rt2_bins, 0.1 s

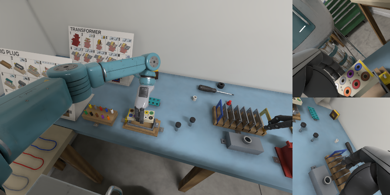R 384 -335 194, 0 -1 -100, 87 50 0, 96, tips 15 -12 123, 21 106 124, 4 106 125. L 438 129 96, -5 0 -100, 99 11 -5, 47, tips 16 -14 124, 21 -75 125, 5 -76 125. Base. Head 15 48. Camera 121 20 577, 65 17 -74, 26 -97 0

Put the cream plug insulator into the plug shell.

0 128 128 128 128 128 128 0 128 128 128 128 128 128 128 128 128 128 128 122 128 128 123 171 128 128 128 128 128 128 128 128 128 128 128 128 128 128
